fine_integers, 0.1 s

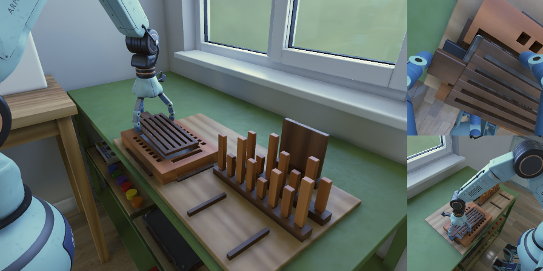R 400 268 93, -1 6 -100, 0 -100 -6, 124, tips 0 -69 148, 61 36 147, -61 35 147. Base. Camera 72 -510 466, 51 72 -47, 81 -58 -2
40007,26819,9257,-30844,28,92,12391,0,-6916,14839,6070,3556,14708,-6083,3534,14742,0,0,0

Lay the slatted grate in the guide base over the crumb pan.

40297,27359,8957,-30817,24,29,10848,-100,-6607,14924,4188,3099,14907,-4183,3235,14942,1,-1,0
